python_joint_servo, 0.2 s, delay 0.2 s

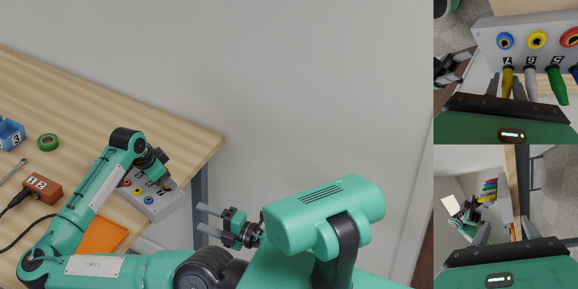R joints 44 -14 -79 73 -79 11 29, 420 440 23, 1 100 -1, 1 -1 -100, 70. L joints -28 68 41 109 90 -80 -30, 462 558 70, 40 -29 -87, 58 81 -1, 28. Torso joints 524. Camera -701 -143 1438, 66 32 -68, 43 -90 0
right.servo_j([0.761, -0.249, -1.373, 1.268, -1.378, 0.187, 0.506])
right.gripper.move(0.070)
left.servo_j([-0.491, 1.192, 0.712, 1.909, 1.573, -1.402, -0.520])
left.gripper.move(0.028)
torso.move(0.524)

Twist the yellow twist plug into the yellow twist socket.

right.servo_j([0.759, -0.250, -1.371, 1.266, -1.377, 0.189, 0.502])
left.servo_j([-0.494, 1.214, 0.663, 2.017, 1.552, -1.350, -0.397])
left.gripper.move(0.000)
